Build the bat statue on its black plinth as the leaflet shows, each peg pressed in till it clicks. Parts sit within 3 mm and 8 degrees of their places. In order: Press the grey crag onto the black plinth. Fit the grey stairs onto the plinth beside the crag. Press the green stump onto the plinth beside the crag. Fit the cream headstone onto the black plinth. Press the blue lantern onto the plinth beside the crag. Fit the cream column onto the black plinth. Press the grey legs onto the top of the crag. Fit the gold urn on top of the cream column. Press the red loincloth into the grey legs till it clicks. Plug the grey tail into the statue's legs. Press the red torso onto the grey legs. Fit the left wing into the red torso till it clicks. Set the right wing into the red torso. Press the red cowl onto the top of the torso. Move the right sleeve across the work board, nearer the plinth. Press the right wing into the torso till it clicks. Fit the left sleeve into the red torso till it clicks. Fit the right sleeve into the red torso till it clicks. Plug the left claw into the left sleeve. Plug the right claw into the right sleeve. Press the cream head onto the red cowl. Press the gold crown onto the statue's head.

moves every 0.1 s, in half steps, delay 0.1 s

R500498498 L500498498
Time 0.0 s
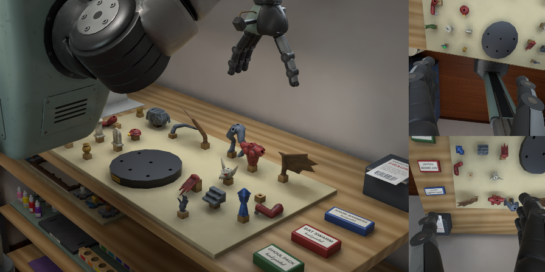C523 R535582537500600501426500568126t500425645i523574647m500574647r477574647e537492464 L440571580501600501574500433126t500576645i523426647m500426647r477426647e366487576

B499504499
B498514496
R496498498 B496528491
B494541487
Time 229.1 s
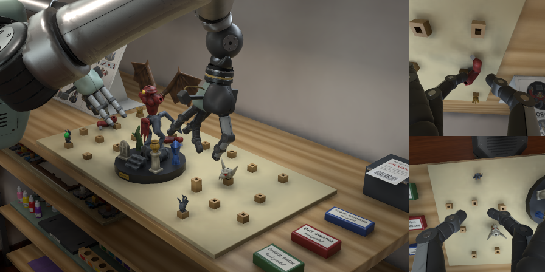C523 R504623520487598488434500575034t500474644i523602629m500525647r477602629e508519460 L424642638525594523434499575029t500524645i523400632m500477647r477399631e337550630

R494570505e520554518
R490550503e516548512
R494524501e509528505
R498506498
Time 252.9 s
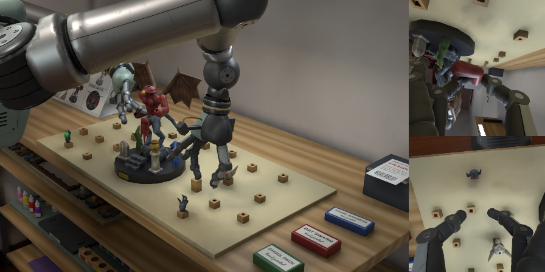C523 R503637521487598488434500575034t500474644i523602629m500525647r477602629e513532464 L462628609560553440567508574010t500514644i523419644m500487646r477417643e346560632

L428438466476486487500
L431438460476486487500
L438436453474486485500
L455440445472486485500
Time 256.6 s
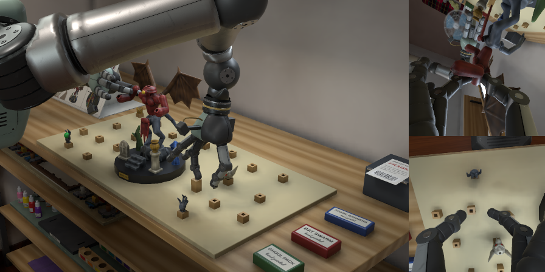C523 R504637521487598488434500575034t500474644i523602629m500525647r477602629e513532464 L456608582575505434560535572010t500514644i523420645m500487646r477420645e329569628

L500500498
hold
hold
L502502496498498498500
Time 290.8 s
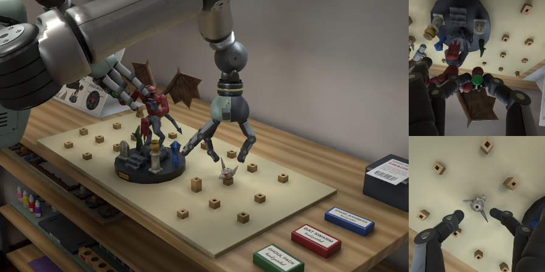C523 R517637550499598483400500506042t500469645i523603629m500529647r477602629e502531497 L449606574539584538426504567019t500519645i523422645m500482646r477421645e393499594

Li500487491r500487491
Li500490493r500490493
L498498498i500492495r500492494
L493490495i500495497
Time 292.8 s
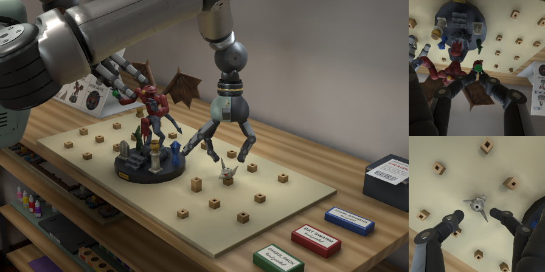C523 R517637550499598483400500506042t500469645i523603629m500529647r477602629e502531497 L446597569534585541424499565002t500512645i523400631m500492647r477397629e390492588

L500508502t500498499m500503498
Lt500494497i500499499m500511495r500502501
Li500502501r500504504
Lt500489495i500503503m500518491r500506505
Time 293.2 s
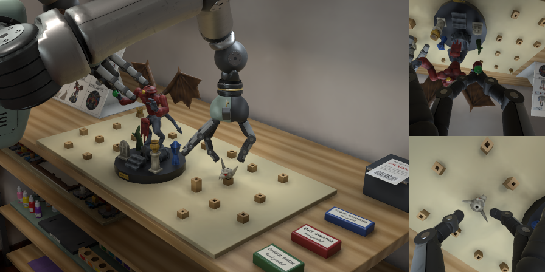C523 R517637549499598483400500506042t500469645i523603629m500529647r477602629e502531497 L446598569534585541424499565000t500509645i523400632m500495647r477398630e391493588

Lt500485493i500505504m500523487r500506505
L500502502i500505503r500506505
L500506502i500505504r500506505
L500510504i500506504r500507505
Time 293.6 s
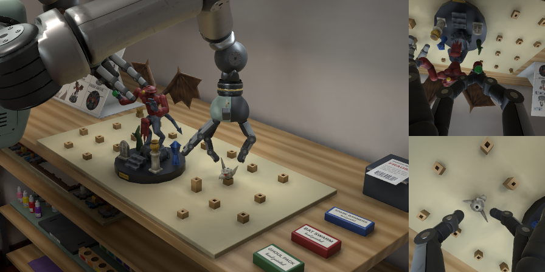C523 R517637549499598483400500506042t500469645i523603629m500529647r477602629e502531498 L446598569534585541424499565000t500508644i523406637m500496646r477404635e391493588

L501516508i500507504r500505503
L503520510i500504503r500503502
L503522510i500504502r500504502
L503524512t500487494i500503502r500505503
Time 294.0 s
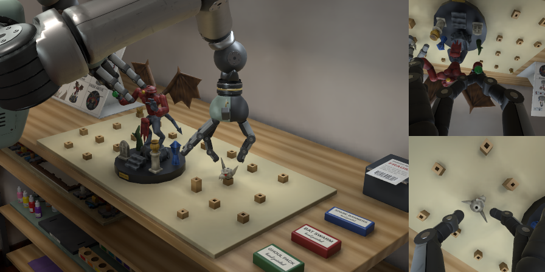C523 R516637549499598483400500506042t500469645i523603629m500529647r477602629e502531498 L446599569534584541424499565000t500507644i523413641m500496646r477411640e391494589

L503524512i500501500
Li500502501r500504502
hold
Li500503501r500502501
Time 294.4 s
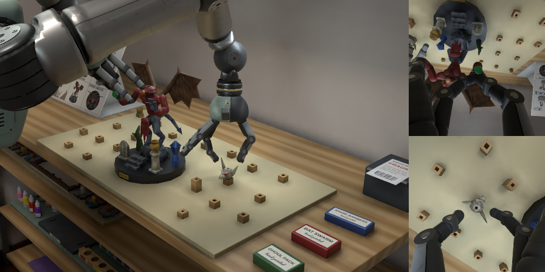C523 R516637549499598483400500506042t500469645i523603629m500529647r477602629e502531498 L446599569534584542424499565000t500507644i523416643m500495646r477417643e392494589

R500502504 Lt500484492i500502501m500528484r500502501
R500514504 L503516508t500475485i500501500m500540471
R500528502 L502508504t500472482i500501500m500543466r500501500e498500500
R500530500e510530499 L498498500t500479488i500496497m500534477r500495497
R500526498e512532497 L496490496t500494497i500486492m500512493r500487492
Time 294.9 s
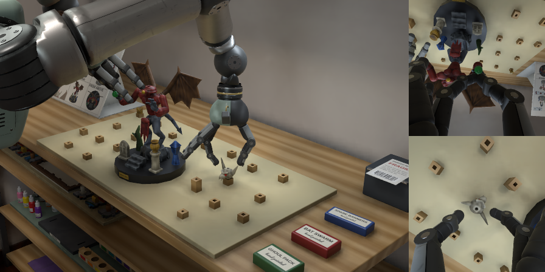C523 R517640550499598483400500506042t500469645i523603629m500529647r477602629e502534499 L446599569534584541424499565000t500507644i523419644m500496646r477419644e391493588

R498518496502502500500e510524497 L495488494t500505501i500481488m500495500r500481487
R495512494e508520497 Lt500506501i500485489m500492500
R495504494e502510502 Lm500493501r500489492
Re499506506 Li500496496
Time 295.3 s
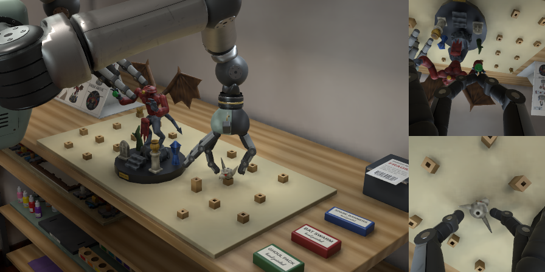C523 R517645549499599483400500507042t500469645i523603629m500529647r477602629e505539497 L446597569534585541424499565000t500510644i523402633m500492646r477403633e389492588

hold
R498500500t500502500m500498500 Li500493494
Rt500505500m500494500
Li500496496
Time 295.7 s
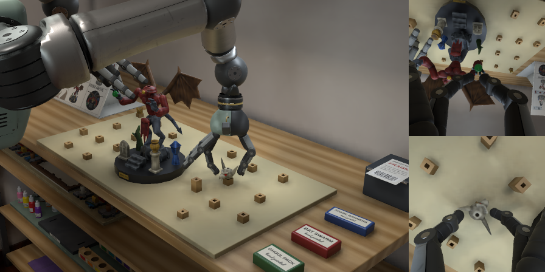C523 R517646549499599483400500507042t500470645i523603629m500529647r477602629e505539497 L446597569534585541424499565007t500513645i523401633m500488647r477397629e389492588

Rt500505500m500494500 Li500499499
Rt500505500m500494500
Rt500505500m500494500
Rt500505500m500499500
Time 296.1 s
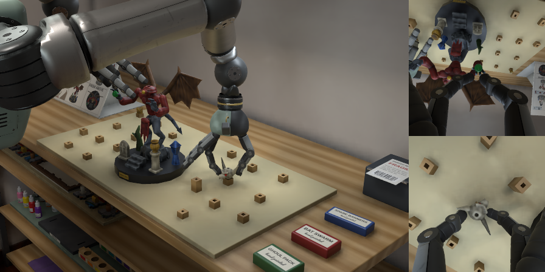C523 R517646549499599483400500507030t500475645i523603629m500522647r477602629e505539497 L446597568534585541424499565007t500513645i523397629m500488647r477397629e389492588

Rt500502500
Rt500512496i500497502m500479492r500498502
Rt500523489i500494505m500461479r500494505
Rt500532483i500494505m500451468
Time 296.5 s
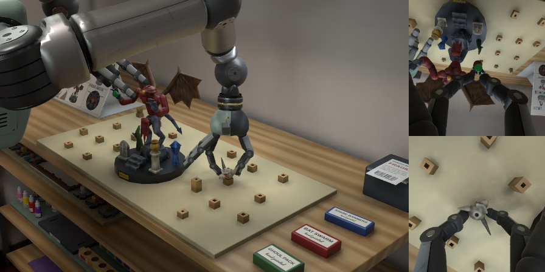C523 R517646549499599483400500507025t500478645i523602630m500521647r477602630e505539497 L446597569534585541424499565007t500513645i523397629m500488647r477397629e389492588

Ri500494505r500494505
Ri500494505r500494505
Ri500493505r500493505
Ri500493504r500493505
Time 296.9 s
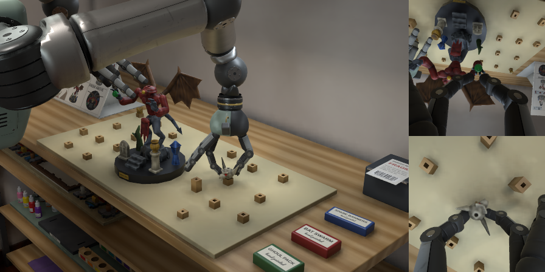C523 R517646549499599483400500507022t500480644i523595636m500519646r477595635e505539497 L446597569534585541424499565007t500513645i523397629m500488647r477397629e389492588

Ri500494504
Ri500493504r500495503
Ri500493504
hold
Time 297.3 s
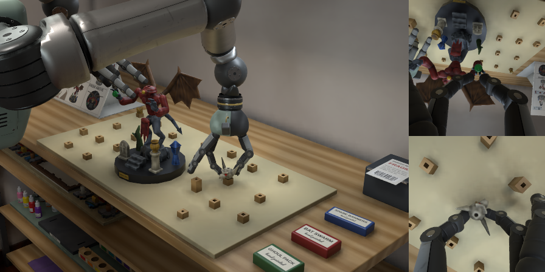C523 R517646549499599483400500507022t500480644i523587641m500519646r477588640e505539497 L446597569534585541424499565007t500513645i523397629m500488647r477397629e389492588

R498496500i500496502r500497502
hold
hold
R498486498i500498501 L493484495500502500500
R498474498r500501499 L487468489500504502500
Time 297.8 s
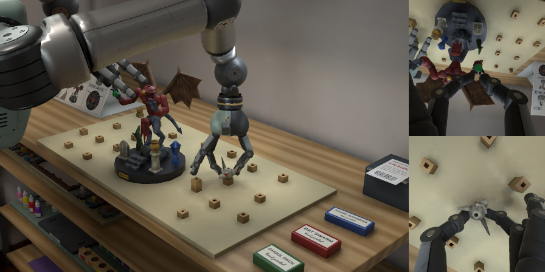C523 R517646549499599483400500507022t500480644i523581644m500519646r477584643e504539497 L446597568534585541424499565007t500513645i523397629m500488647r477397629e389492588

R498458498 L483450490505510507500
R496446498 L483440496508518513500
R494434501i500499500r500498501 L485444512508524517500
R494422503498498500500 L489456529508526521500t500502500m500498500
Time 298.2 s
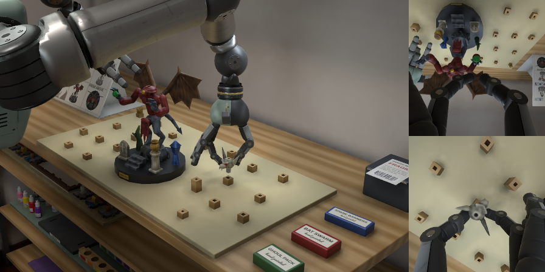C523 R517637549499599483400500507022t500480644i523579645m500519646r477585642e504534495 L443588567532585541430493571007t500513645i523397629m500488647r477397629e381488587

R492408503 L493472545508528521500t500506500m500495500e462500522
R490400503500498500500e470430499 L498488555508528521500t500509500m500492500e473508525
R488398503e460426501 L501502558508528521500t500510500m500490500e485516528
R486398504500498500500e454428505 L501512558508528519500e493520529
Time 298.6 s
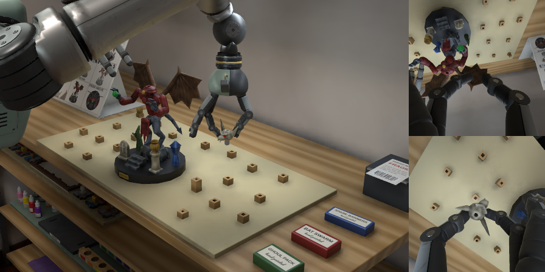C523 R515618550499599483400500505022t500480644i523578645m500519646r477583643e500522493 L442581576526588540448478583016t500518645i523397629m500484647r477397629e372488592

R486398504e453436507 L505518558508528519500e497520529
R487400506500498500500e449440510 L505522558506528519500e501522528
R487402506e441442513 L507524558506530519500e503522528
R483398506500498500500e431442516 L507526558506530519500t500501500e507522523
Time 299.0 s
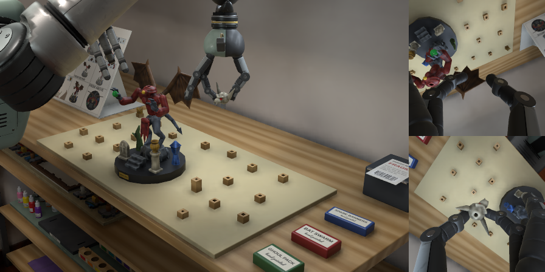C523 R513596551499599484400500504022t500480644i523578645m500519646r477582643e490506493 L442585589521590539471467590030t500524645i523397629m500477647r477397629e371492598

R481400506e428448520 L504530556506530519500e510522521
R481396506500498498500e420452525 L507530558504530520500
R481398506e422466535 L506532556504530520500
R481408506500498500500e438488539 L506532556504530520500
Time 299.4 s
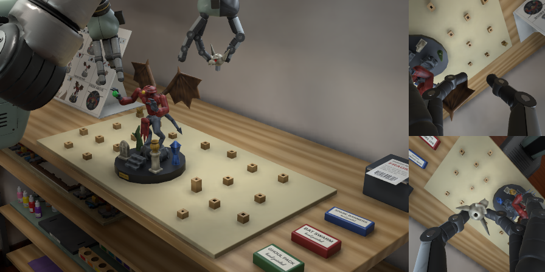C523 R509574553500599484400501502022t500480644i523578645m500519646r477582643e474494495 L444592602515591538498462592031t500525645i523397629m500477647r477397629e372497603

R486446504500498500500e469500532 L508534555504530520500
R494486499e492504517 L508532551504528518500
Re497506510 L505520530503518510500
hold
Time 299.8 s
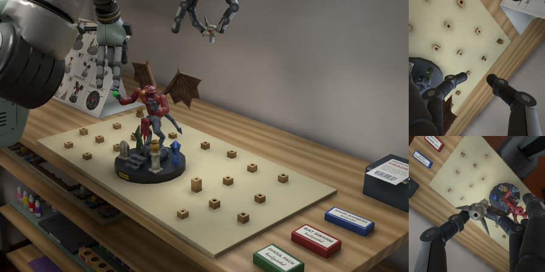C523 R506561554501599484400501501022t500480644i523578645m500519646r477582643e466491500 L446599615510592538524461589031t500525645i523397629m500477647r477397629e376501607

L498496496500500500500
hold
hold
R500500498
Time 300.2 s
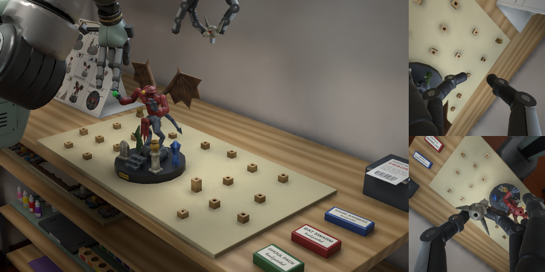C523 R506561554501599484400501501022t500480644i523578645m500519646r477582643e466491500 L446600616509592538527461588031t500525645i523397629m500477647r477397629e375502607

hold
L502498496
L502498496
hold
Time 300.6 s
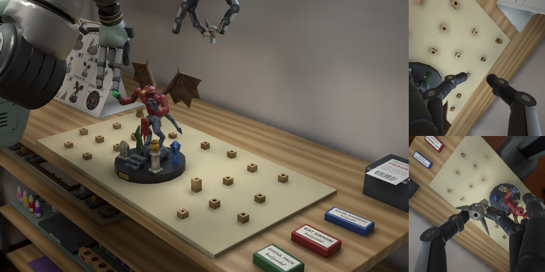C523 R506561554501599484400501501022t500480644i523578645m500519646r477582643e466492500 L446600616509592538527461588031t500525645i523397629m500477647r477397629e376502607

hold
hold
R481510494
R465522492e517492474
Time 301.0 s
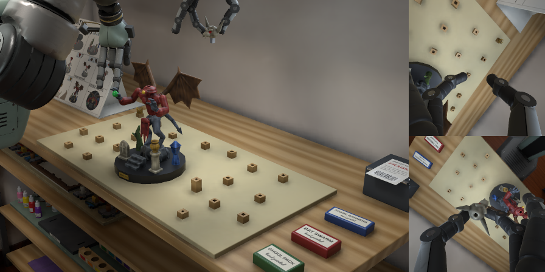C523 R506561554501599484400501501022t500480644i523578645m500519646r477582643e466491500 L446600616509592538527461588031t500525645i523397629m500477647r477397629e376502607

R459524493e511490473
R461518492e506492479
R477510495e503496490
hold
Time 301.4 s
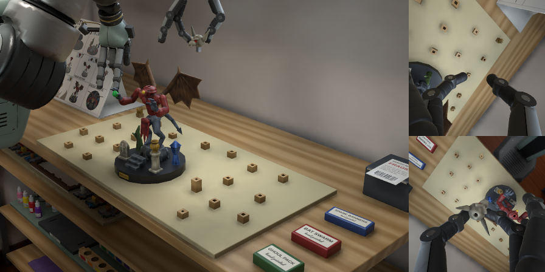C523 R498566553501599484400501501022t500480644i523578645m500519646r477582643e469489493 L446600616509592538527461588031t500525645i523397629m500477647r477397629e376502607

L500500498
hold
hold
hold
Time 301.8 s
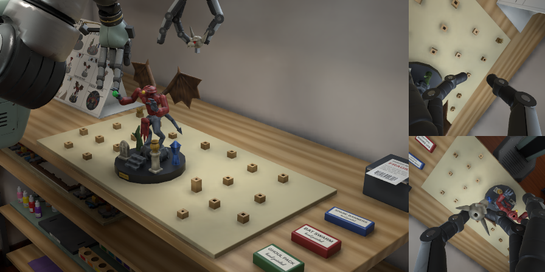C523 R498567553501599484400501501022t500480644i523578645m500519646r477582643e469489493 L447600616509592538527461588031t500525645i523397629m500477647r477397629e376502607

hold
R498500496
hold
hold
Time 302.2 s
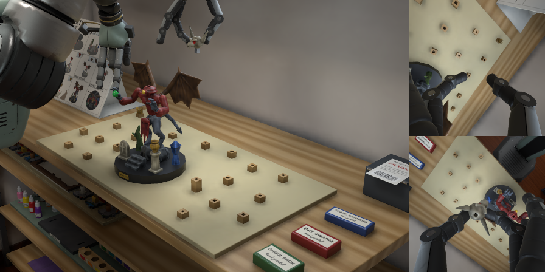C523 R498567553501599484400501501022t500480644i523578645m500519646r477582643e469489493 L446600616509592538527461588031t500525645i523397629m500477647r477397629e376502607

hold
R490500501 L500494504500506504500
R481502508500498500500e489500509 L502494514501514508500
R472506515e483498512 L503504530501520512500
R462512520500496500500e488504516 L507520543502524514500
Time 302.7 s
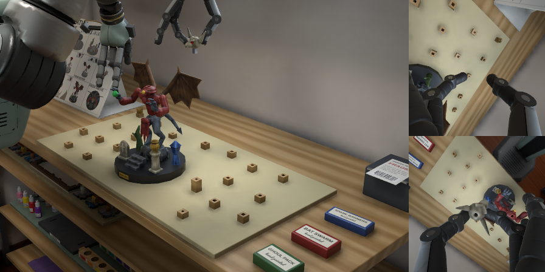C523 R496567554501599484400501501022t500480644i523578645m500519646r477582643e468488493 L447600618508592537533462587031t500525645i523397629m500477647r477397629e376502607

R453522528500494500500 L508532551500526516500e523538522
R445530532502494498500 L508538555500528518500e525546525
R438538537502494498500 L509540557500528518500
R434544538500494500500 L508542553500530518500e530540515
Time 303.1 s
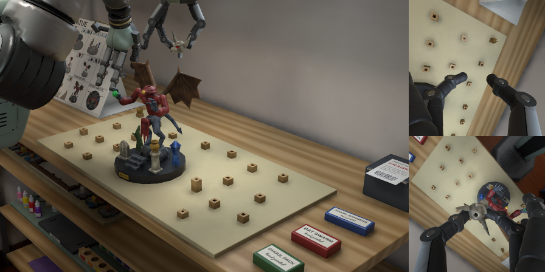C523 R486572560502599484400502497022t500480644i523578645m500519646r477582643e467490497 L449606629504593536553468578031t500525645i523397629m500477647r477397629e380508610

R438546535500494500500 L508542549500530518500e528546519
R443546533502494500500 L508544551500530518500e530548517
R457542525502494500500 L508546551500530516500e530550515
R468540516 L508550549498530516500e530554513
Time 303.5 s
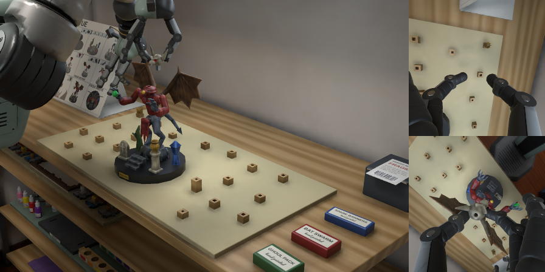C523 R473582569504599484400502493022t500480644i523578645m500519646r477582643e466495504 L451616641498594535573478564031t500525645i523397629m500477647r477397629e386517614

R479534508500498500500 L508552549498530516500e532560512
R490524503500498500500 L506554550498530516500e533562510
R496512498 L503556546498528516500e531564508
L501558540498524514500e533564504
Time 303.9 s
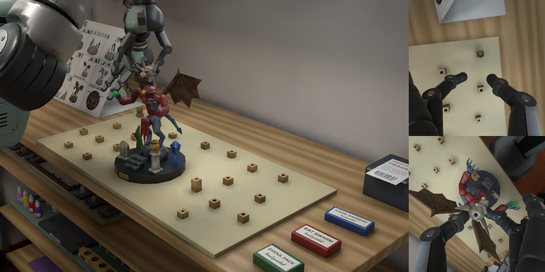C523 R468590573504599484401503490022t500480644i523578645m500519646r477582643e466498509 L452628653493594534588490546031t500525645i523397629m500477647r477397629e391529617

L499550528499520510500e528552501
L496536519499514508500e518540500
L497518508
L498504500500502500500
